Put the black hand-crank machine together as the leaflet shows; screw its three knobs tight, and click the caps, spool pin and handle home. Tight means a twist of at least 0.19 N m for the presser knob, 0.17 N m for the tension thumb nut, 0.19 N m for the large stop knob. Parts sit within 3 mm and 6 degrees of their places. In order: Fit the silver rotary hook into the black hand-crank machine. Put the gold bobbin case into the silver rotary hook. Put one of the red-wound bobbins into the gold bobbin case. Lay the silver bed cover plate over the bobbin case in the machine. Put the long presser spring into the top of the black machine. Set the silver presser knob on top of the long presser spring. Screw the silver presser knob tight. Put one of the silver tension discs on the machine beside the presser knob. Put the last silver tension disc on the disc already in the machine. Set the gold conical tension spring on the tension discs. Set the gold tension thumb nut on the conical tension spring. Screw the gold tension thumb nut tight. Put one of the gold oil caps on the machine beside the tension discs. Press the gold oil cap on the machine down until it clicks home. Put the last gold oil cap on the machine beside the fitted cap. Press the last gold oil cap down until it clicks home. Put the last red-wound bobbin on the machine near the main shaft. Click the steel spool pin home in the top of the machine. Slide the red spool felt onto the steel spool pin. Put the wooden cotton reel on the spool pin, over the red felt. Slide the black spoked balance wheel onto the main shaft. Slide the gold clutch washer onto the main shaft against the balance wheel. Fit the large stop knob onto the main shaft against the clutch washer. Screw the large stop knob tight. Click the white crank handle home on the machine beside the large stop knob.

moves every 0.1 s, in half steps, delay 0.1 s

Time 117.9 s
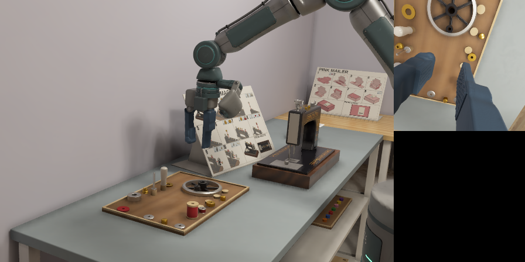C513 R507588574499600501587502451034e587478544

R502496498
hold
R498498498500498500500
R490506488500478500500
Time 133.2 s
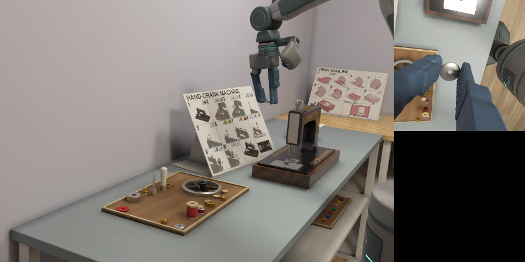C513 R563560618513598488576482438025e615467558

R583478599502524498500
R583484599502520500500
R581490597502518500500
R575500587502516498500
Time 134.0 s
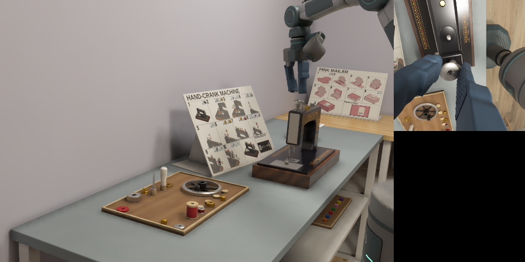C513 R594559657510598485558482420025e624478581

R509526508
R504514499
hold
hold
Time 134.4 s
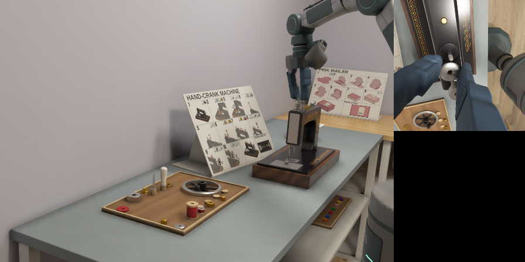C513 R596564659510598485558482420025e624479582

hold
R502498498500502500500
R506498501
R508498503
R510496504
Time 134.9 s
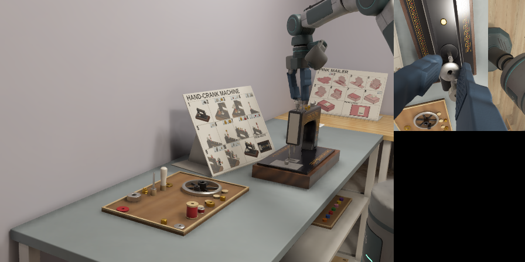C513 R597564660510598485557482420025e624479583

R510498504498500500500
R510498504
R508502503
R506502501
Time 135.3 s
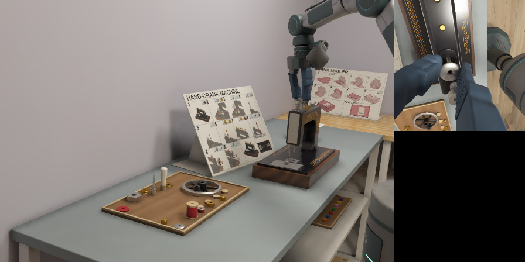C513 R598564661510598484557481420025e624480584

R504504499
R504506499
R502508498
R502508498
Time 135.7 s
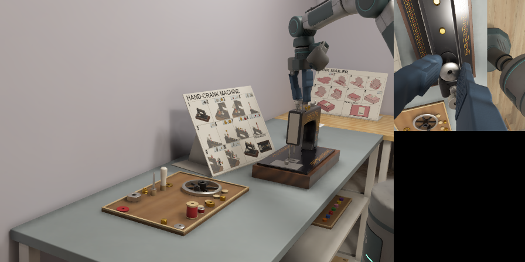C513 R599566661510598484557481420025e624480585

R503508496
R503508496
R501508496
R500508498
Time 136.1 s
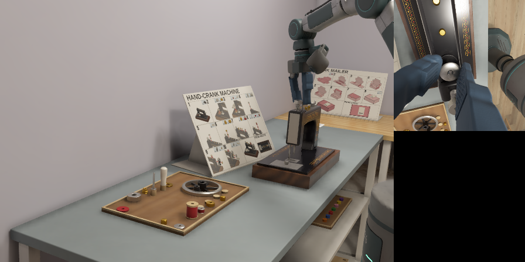C513 R599568661510598484557481420025e624481585

R500508498
R502508498
R502508498
R503508496
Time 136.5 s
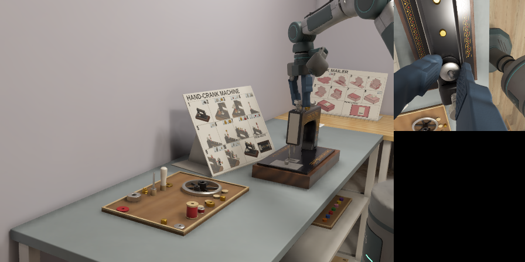C513 R599571661510598484557481420025e624481586

R503508496
R500508498
R500506498
hold
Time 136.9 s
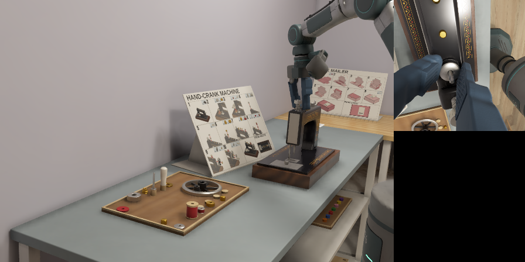C513 R599573661510598484557481420025e624482586

hold
hold
R502496498500500500510
R502496498500500500509
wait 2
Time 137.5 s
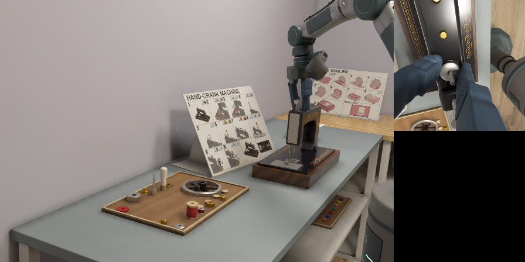C513 R599573661511598484557481420031e624482586

hold
hold
R503496496
R503494496
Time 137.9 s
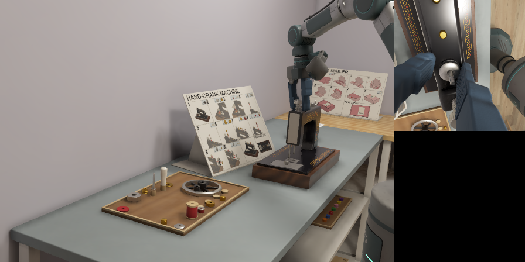C513 R599573661511598484557481420034e624482586

R503486496
R503472496
R503454496
R501440494
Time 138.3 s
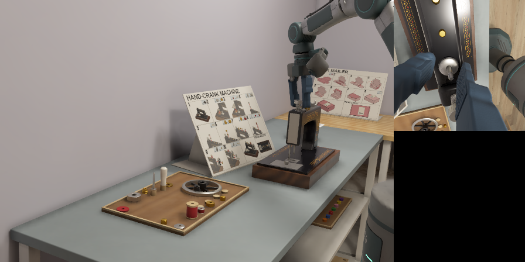C513 R599568661511598484557481420034e624480585

R496436489502498500500
R486442477502494500500
R474452463500490502500
R460468449500486502500
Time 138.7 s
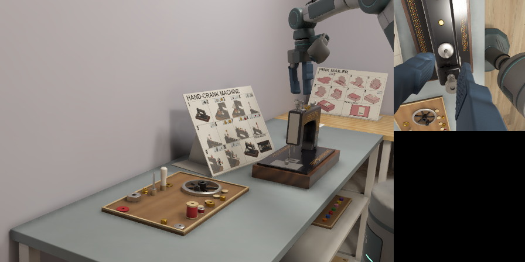C513 R596556657511598486560482422034e624476580

R448484433502480500500
R437496416502474500500
R428506407502468502500
R423516402501464504500
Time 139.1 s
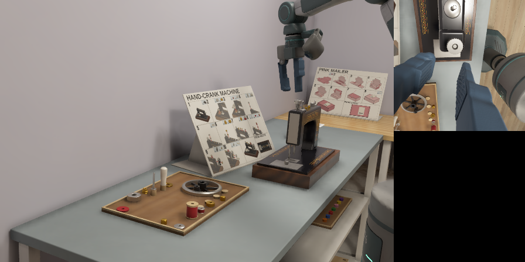C513 R583556641512599489573483434034e621470568

R421524400501458504500
R421528400501456504500
R423532402501454506500
R423534402501452506500
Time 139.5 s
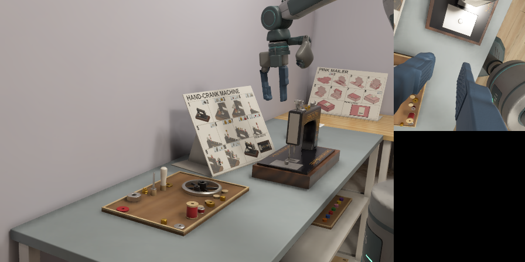C513 R566562620513599495591486460034e617466557

R423536402501450506500
R423540402501448508500
R423542404499448508500
R423544404499448508500
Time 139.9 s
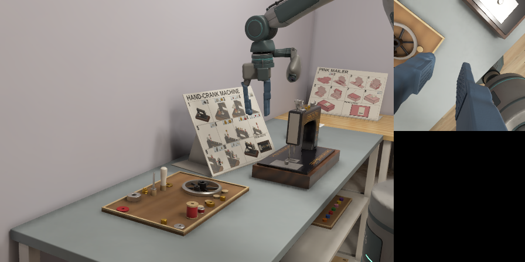C513 R550571600510600500599490497034e612465549

R423546404499448508500
R423546404499446508500
R425548404497448506500
R424550406497450506500
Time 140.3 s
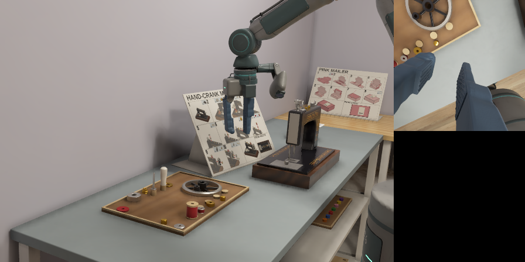C513 R533581580506600502594494534034e603468543

R424552406497452508500
R424554406497452508500
R426556409497454506500
R426560409495458505500
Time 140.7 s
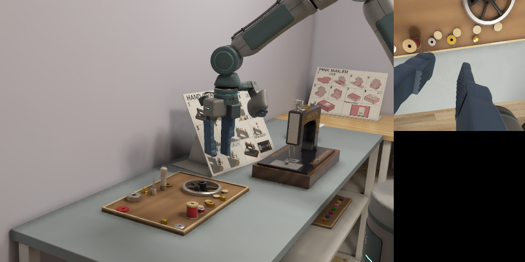C513 R517593561502600502576497565034e591474538

R426562411495462505500
R429566413497464506500
R434570420497470504500
R443570430495476503500
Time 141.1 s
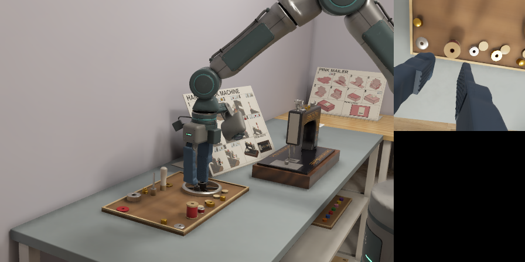C513 R503607542500600500557500582034e577484532

R454568446497484504500
R468562462
R481552479
R493540493
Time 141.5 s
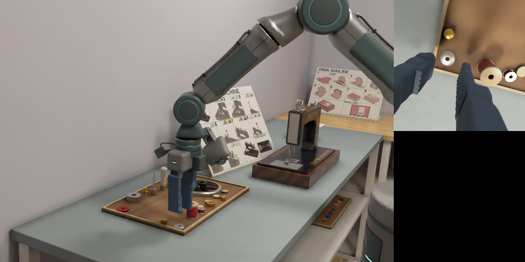C513 R495620533499600499551501586034e568493528

R500524500
hold
hold
hold
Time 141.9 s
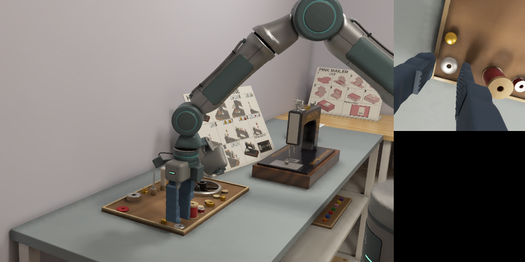C513 R495623533498600499551502586034e567495528

hold
R500498500
R500498502
hold
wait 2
